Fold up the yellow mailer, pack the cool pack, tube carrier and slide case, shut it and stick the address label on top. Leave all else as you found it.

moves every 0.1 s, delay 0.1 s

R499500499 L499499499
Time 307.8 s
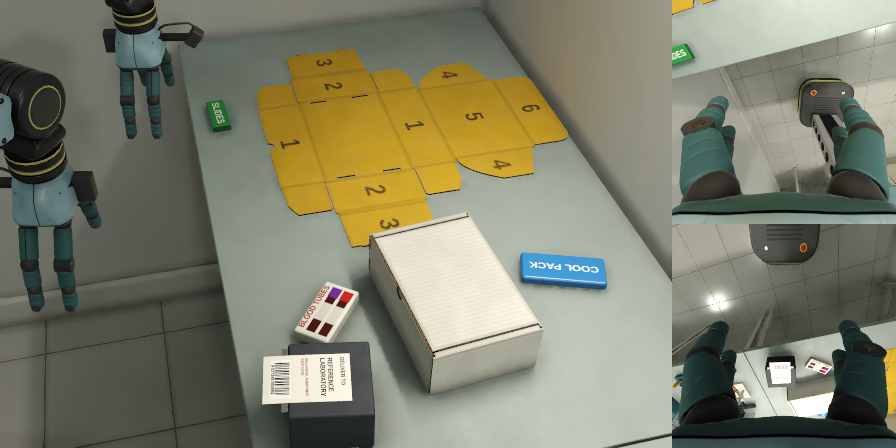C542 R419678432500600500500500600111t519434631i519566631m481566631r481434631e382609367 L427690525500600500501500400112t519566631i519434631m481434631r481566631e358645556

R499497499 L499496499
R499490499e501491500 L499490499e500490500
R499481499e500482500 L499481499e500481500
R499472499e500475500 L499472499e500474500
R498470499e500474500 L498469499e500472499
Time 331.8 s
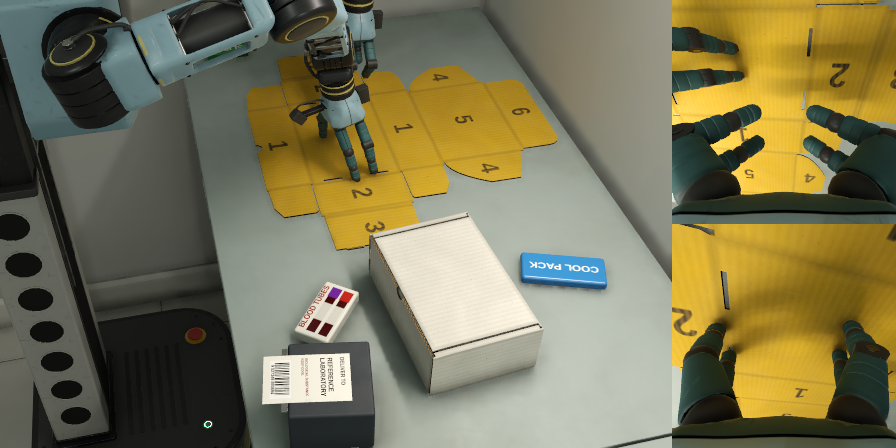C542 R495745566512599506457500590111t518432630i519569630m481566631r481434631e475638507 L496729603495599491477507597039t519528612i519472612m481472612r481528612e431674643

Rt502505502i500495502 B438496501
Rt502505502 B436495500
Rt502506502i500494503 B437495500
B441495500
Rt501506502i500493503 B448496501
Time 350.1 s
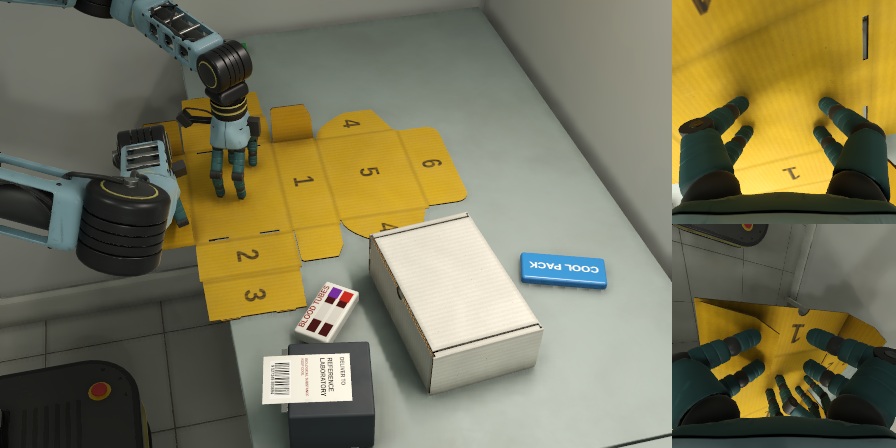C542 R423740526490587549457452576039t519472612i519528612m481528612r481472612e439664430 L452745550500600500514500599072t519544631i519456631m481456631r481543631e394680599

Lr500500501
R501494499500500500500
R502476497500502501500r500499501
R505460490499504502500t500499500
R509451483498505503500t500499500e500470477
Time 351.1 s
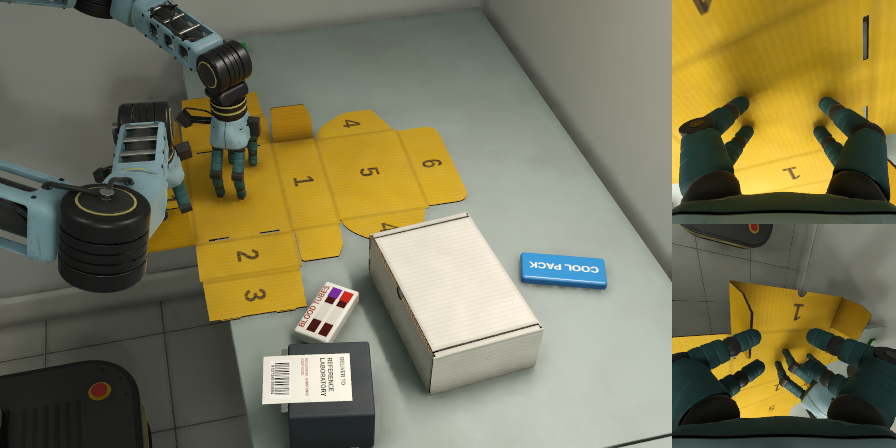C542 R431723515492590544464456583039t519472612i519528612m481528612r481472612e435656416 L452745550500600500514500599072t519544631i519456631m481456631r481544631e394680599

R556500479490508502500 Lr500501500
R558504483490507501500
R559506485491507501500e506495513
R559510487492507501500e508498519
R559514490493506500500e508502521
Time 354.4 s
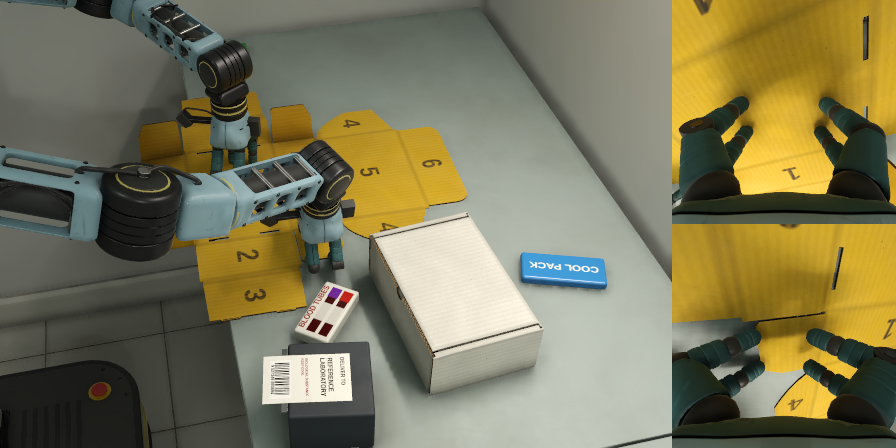C542 R488747508494595530480470593040t519472612i519528612m481528612r481472613e440669442 L452745550500600500514500599072t518544631i519456631m481456631r481544631e394680599

R499485505502500500500
R499481507503500501500
R498477510504500501500t500501499r500501499 Lt500499500
R497475513505500501500
R496474518507500502500 Li500497500r500499501
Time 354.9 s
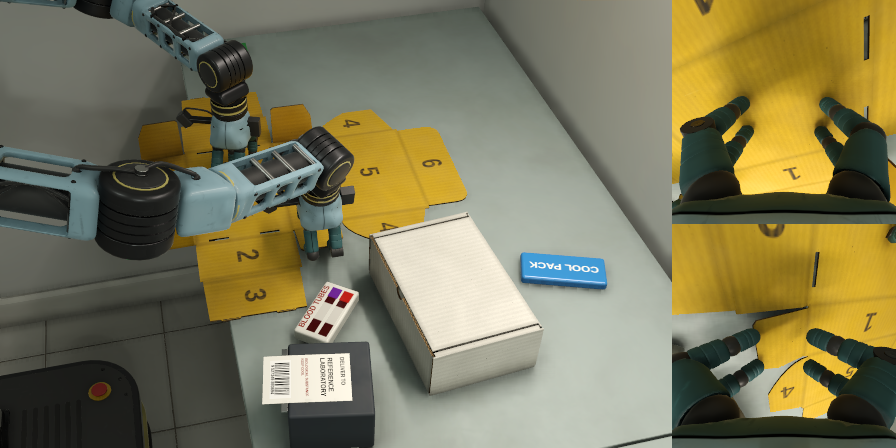C542 R488739510493594533481466592040t519471613i519528612m481528612r481471613e440666440 L452745550500600500514500599072t519545631i519457631m481456631r481545631e394680599

R495475523509500502500
R494478528511500502500t500501499r500501499 Lm500499500
R493482533511500502500 Li500496500
R492490537509500502500
R492498540507500502500t500499501
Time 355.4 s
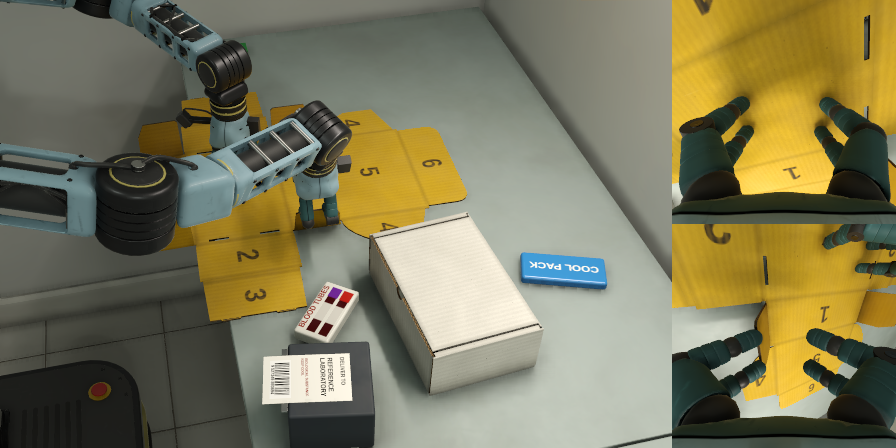C542 R486729520491589544482455587038t519474611i519528612m481528612r481474611e441664440 L452745550501600500514500599072t519544631i519456631m481456631r481545631e394680599

R492509540t500498502r500498502 Lt500499501r500498501
R492520539
R493531533t500495503r500496503
R494539527t500493504r500493504 Lr500499500
R496535520
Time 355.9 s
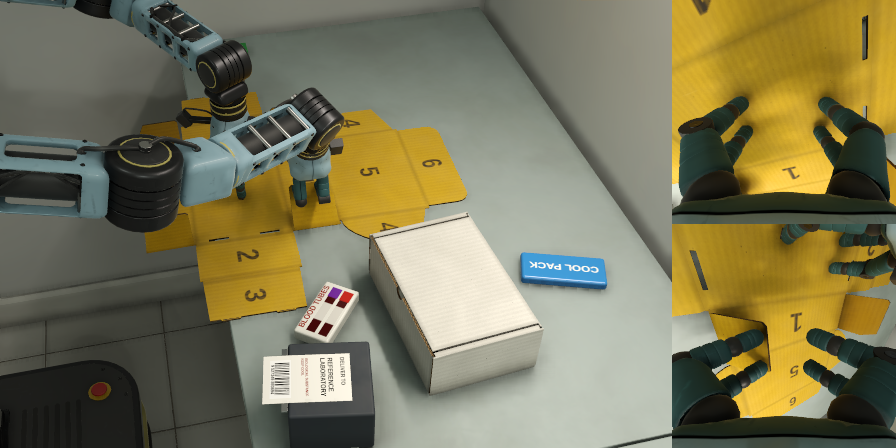C542 R483735536489587548482451585039t519473612i519528612m481528612r481474612e440668452 L452745550501600500514499599072t519543631i519455631m481455631r481543632e394680599

R496528514 Lm500501500
R498518507r500500499
R500508503501500499500r500501499
R506498501502500497500t500499500
R515490501504500494500t500499500
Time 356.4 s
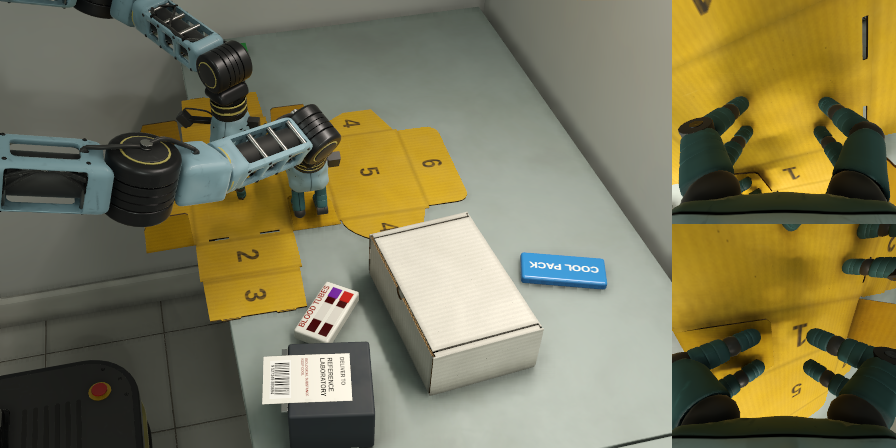C542 R482743540490587549482450585040t519472613i519528612m481528612r481472612e436673461 L452745550500600500514499599072t519544631i519456631m481455631r481544631e394680599

R528481500506500489500 Li500497501m500501500r500500499
R537476498508499485500
R542480493509499484500
R541489487509499486500 Lt500500499
R528501484506500490500 Lr500500501
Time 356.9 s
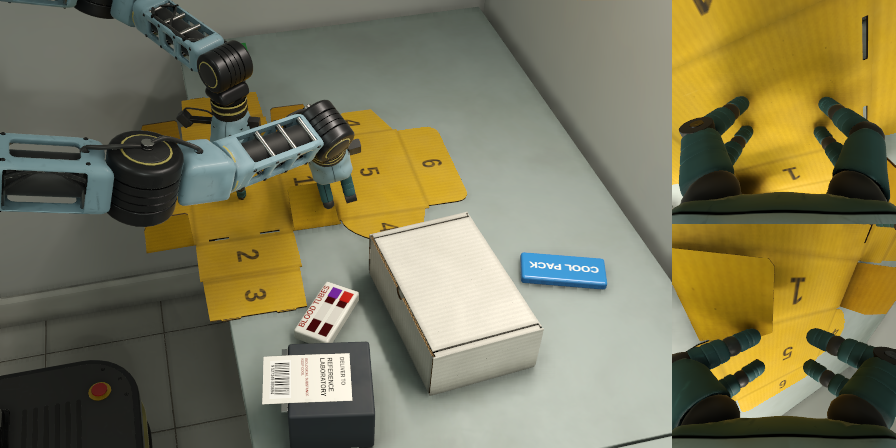C542 R497735539505581558471445578040t519471613i519528612m481528612r481472612e437672459 L452745550500600500514500599072t519544631i519456631m481455631r481544630e394680599

R514509484503500494500
R504509489t500500499 Lm500502501
Lt500500501i500498501m500501501
R499502498 Lr500501501
L499509500
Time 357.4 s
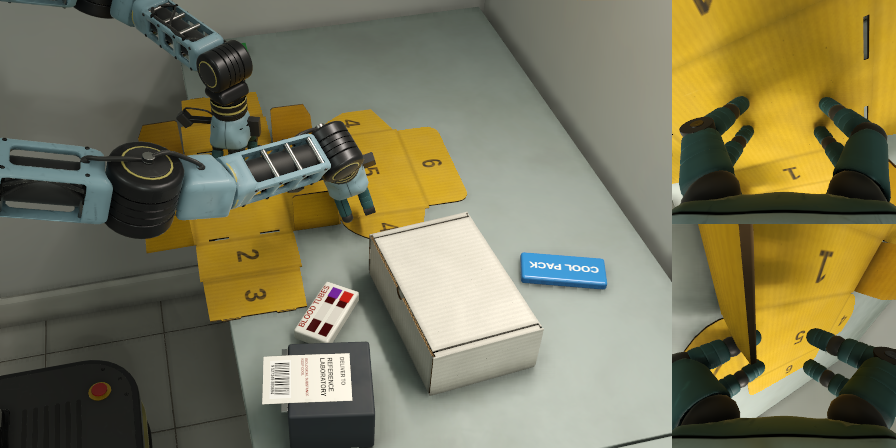C542 R501737535510579561468445577039t519472612i519528612m481528612r481472612e437673456 L452745550500600499514500599072t519544631i519456631m481456631r481544631e394680599

Lm500500499
Li500497500
hold
R497500500501500499500 Lm500499500
R491499500
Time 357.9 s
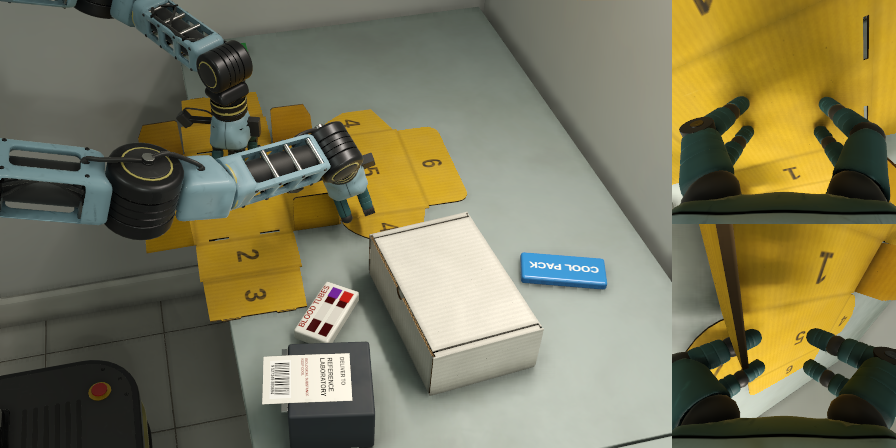C542 R501737534510579561468445577039t519472612i519528612m481528612r481472612e437673456 L452745550500600500514500599072t519544631i519456631m481456631r481544631e394680599

R487495498501500498500
R485489498501500496500t500499501
R484485498501500495500
R484483498501501495500 Lm500501500r500501500
R483484497501501495500
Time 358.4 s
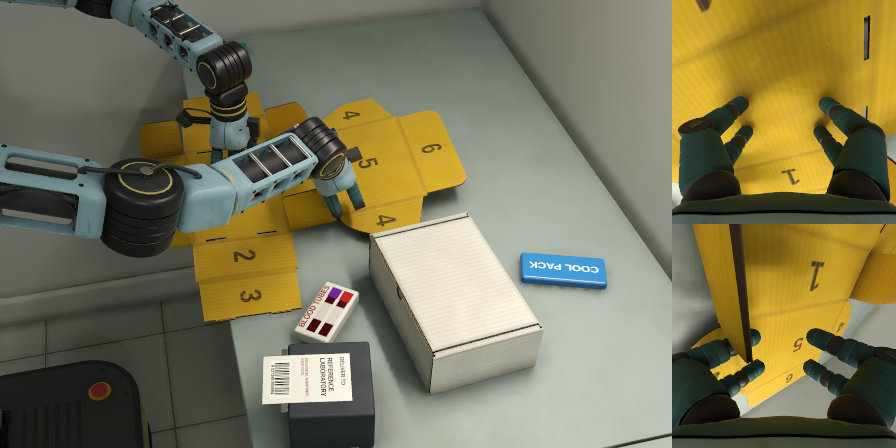C542 R496733534515577562463446576040t519471613i519528612m481528612r481472612e439670444 L452745550500600500515500599073t519544631i519455631m481455631r481543631e394680599

R481483496502501494500
R477484496502501493500 Lm500501501
R473484495502500493500t500501499 Lt500501500i500499501r500502500
R470487495502500493500
R469490494502500493500t500501499e498483477
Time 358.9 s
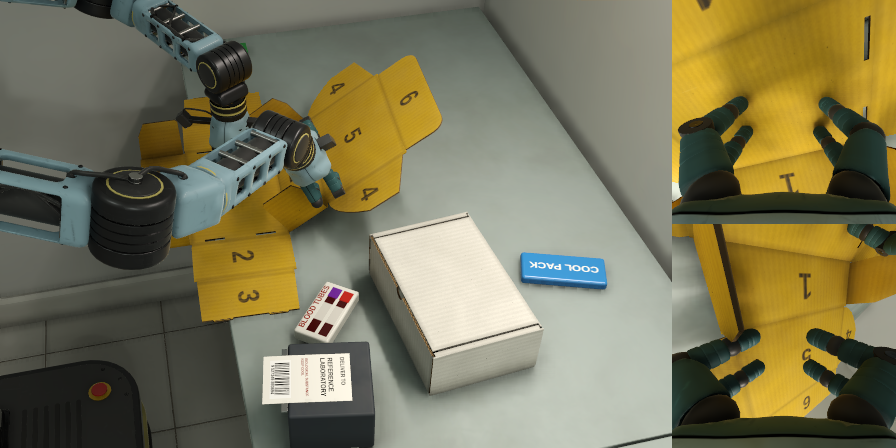C542 R487725532523574563457449575040t519472612i519528612m481528612r481472612e440663432 L452745549500600500515500599073t519544631i519455631m481455631r481543631e394680599

R468495494502501493500e496491478 Lm500502500
R467498494502501493500e493505477 Lr500502500
R468502495502501493500e491517479 Li500500501
R472504496502500493500e489525480
R480505497502501495500e490523485
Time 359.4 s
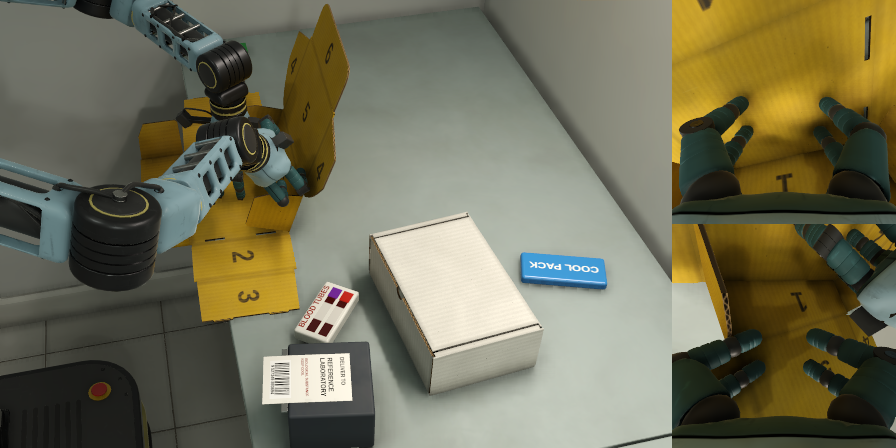C542 R474723529531570565452453574039t519473611i519528612m481528612r481473612e438662424 L452745549500600500515500599073t519544631i519455631m481456631r481544631e394680599

R489505498t500499501 Lr500503501
Rr500498501
Rt500498501
Rt500498501
Lt499500500m500499500
Rt500498502r500497502 L500505501t499502500i500498500m500497500r500505500
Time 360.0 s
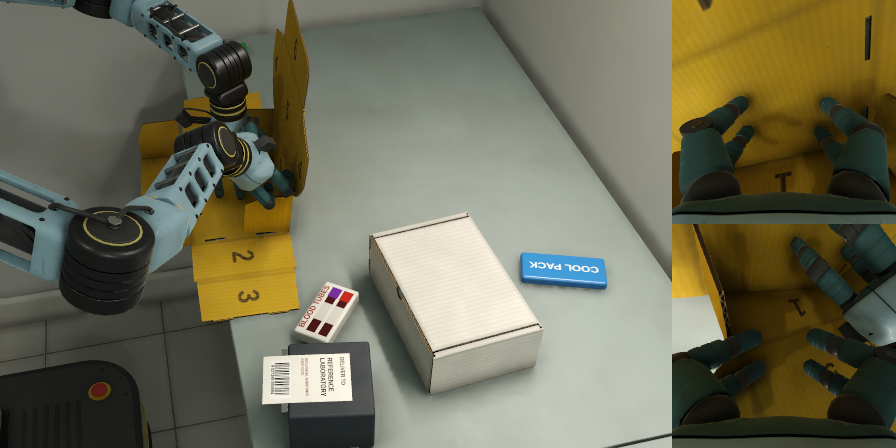C542 R470723528534568565451454574039t519473612i519528612m481528612r481473612e436668420 L452745549500600500515500599073t519544631i519455631m481457631r481544631e394680599

L499497501500498500500r500506500
L498483501500497500500t500503500i500497500
Rr500496502 L497465501500496500500t500501500r500505500
L495452505500491499500t501500500i500499500r500499500
Rt500497501 L492448514500484498500
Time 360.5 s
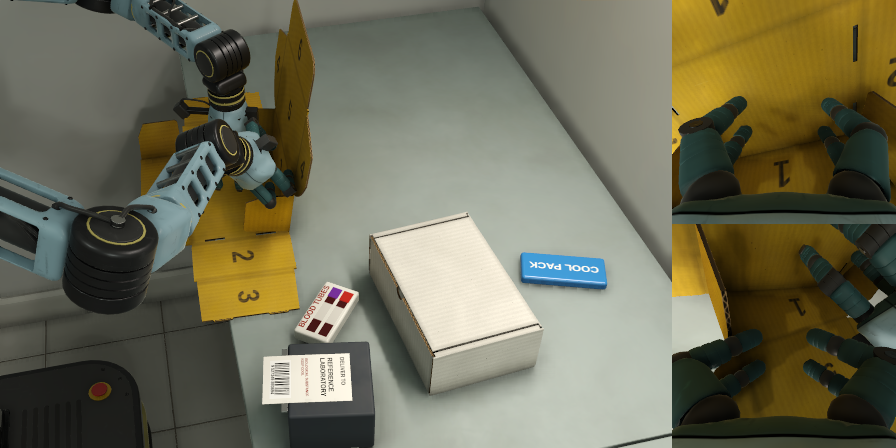C542 R471723528534568565451454574038t519473612i519528612m481528612r481472612e436667420 L451738550500600500511500599077t518547631i519453631m481454631r481549631e394679600

Rt500497501 L490453527500479497500i500501500r500497500
Rt500497501 L489462540500478497500
Rt500497501 L489479547500482497500
L490499548
L492519539501495500500
